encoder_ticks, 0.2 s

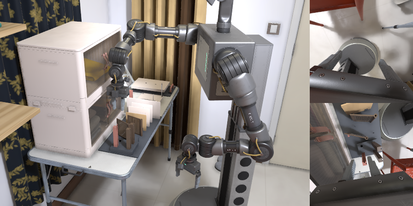R joints 95 9 -112 86 -68 7 98, 546 -91 241, 0 1 -100, -93 36 0, 36. L joints -29 9 -17 118 2 -87 58, 209 211 -10, 0 -1 -100, 65 -76 1, 110. Torso joints 800. Base. Camera 460 1413 1006, -6 -90 -44, -100 6 2
3128,2154,772,3021,1270,2124,3158,36,1722,2151,1855,3388,2074,1053,2704,110,800,0,0,2048

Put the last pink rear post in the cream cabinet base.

3108,2069,764,2905,1269,2144,3129,36,1722,2152,1853,3388,2074,1052,2706,110,800,0,0,2048
